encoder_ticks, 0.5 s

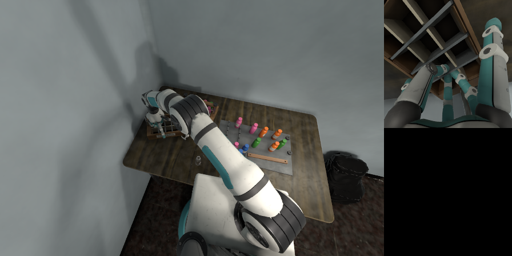R joints -50 72 57 1 51 -62, 504 531 57, -1 2 -100, -36 93 2, 5, tips 0 -9 146, 100 -33 140, 7 9 149, -6 9 148, -89 -29 145. Torso joints 742. Base. Camera 9 204 923, 51 10 -86, 20 -98 0
1482,2863,2698,2062,2624,1343,5,0,-9,146,100,-33,140,7,9,149,-6,9,148,-89,-29,145,742,0,0,2048

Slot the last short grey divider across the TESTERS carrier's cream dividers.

1482,2866,2694,2062,2625,1344,18,0,-16,146,110,-35,132,10,14,147,-11,15,146,-106,-34,136,742,0,0,2048
